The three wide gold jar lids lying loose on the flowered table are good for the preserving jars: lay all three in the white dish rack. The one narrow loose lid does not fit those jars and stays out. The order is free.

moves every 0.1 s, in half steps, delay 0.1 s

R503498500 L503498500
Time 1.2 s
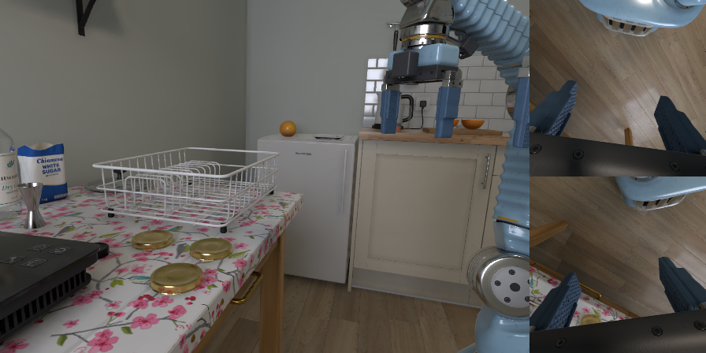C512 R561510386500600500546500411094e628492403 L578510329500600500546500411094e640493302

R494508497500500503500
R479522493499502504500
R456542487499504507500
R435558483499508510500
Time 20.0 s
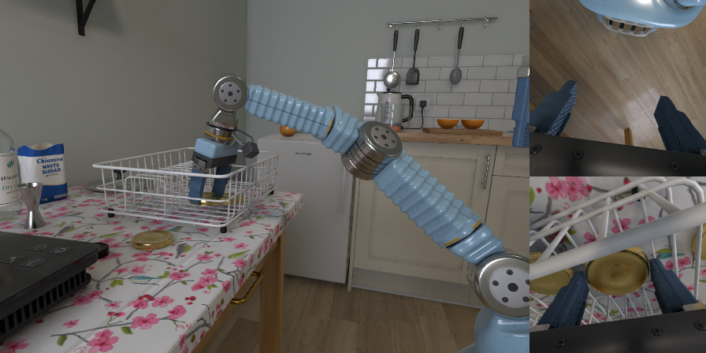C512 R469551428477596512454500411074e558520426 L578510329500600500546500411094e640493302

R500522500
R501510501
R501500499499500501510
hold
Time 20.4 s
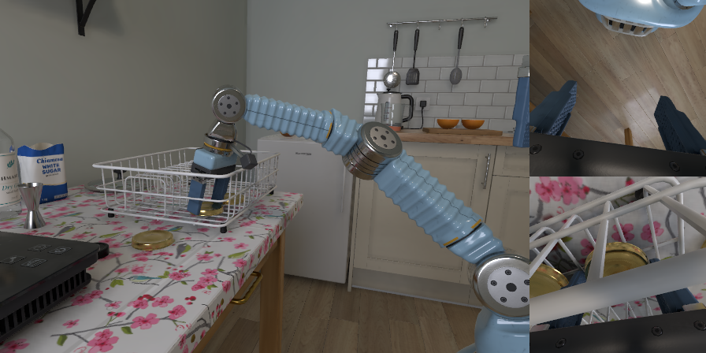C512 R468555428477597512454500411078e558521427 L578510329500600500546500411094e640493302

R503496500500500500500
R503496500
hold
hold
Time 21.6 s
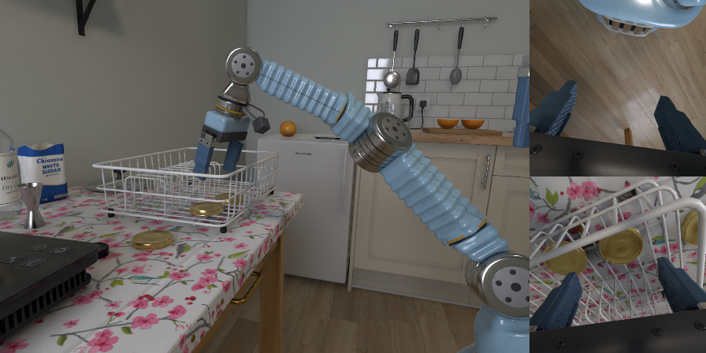C512 R475530426471594517449500414094e562514420 L578510329500600500546500411094e640493302

R517432426509514514500e504482462
R504450408510514513500e493492453
R493472397510514513500e481500445
R484490391510514513500e476506439
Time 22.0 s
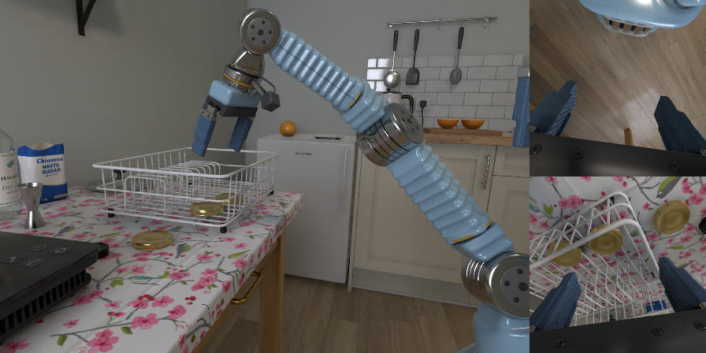C512 R476520409465590526441500419094e561511411 L578510329500600500546500411094e640493302

R477510393510514513500e473512442
R471524401509514511500
R466542421509512511500
R459556448507512513500
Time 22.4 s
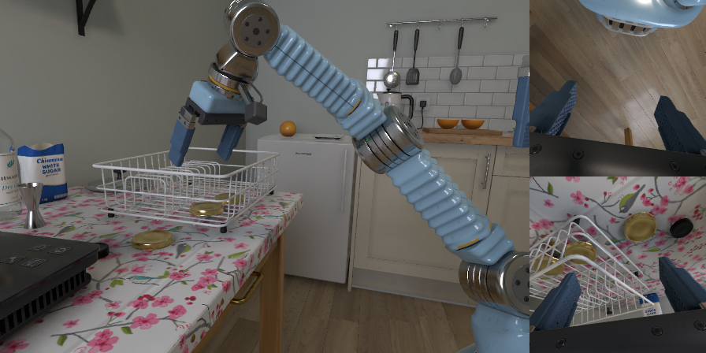C512 R470525390461585535433500426094e556514400 L578510329500600500546500411094e640493302

R448566482506512508500
R436570507504512507500
R432570526503510503500
R435566534503506503500
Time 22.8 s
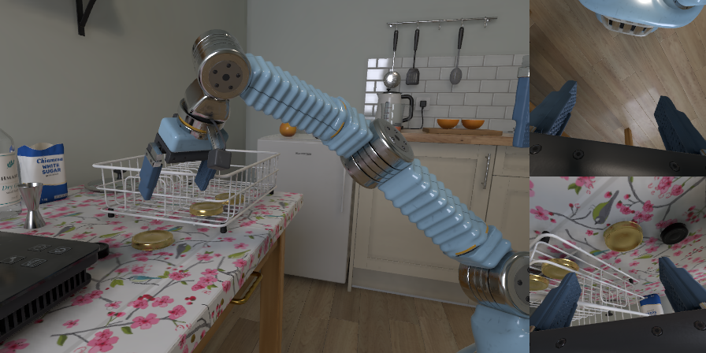C512 R458539390461582541427500431094e549521396 L578510329500600500546500411094e640493302

R452556531501504501500
R470542524
R487522513
hold
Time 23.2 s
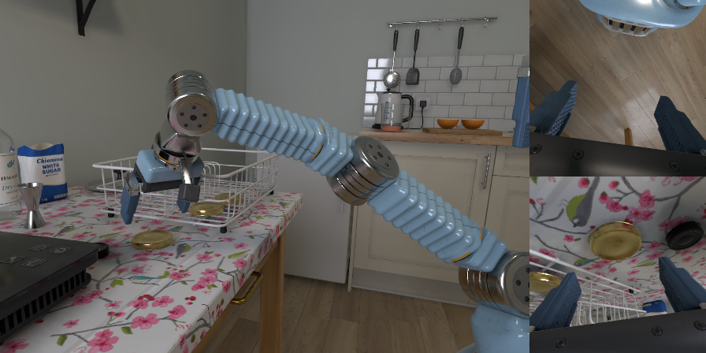C512 R451549395461582542426500433094e545527396 L578510329500600500546500411094e640493302

hold
hold
R503496500
hold
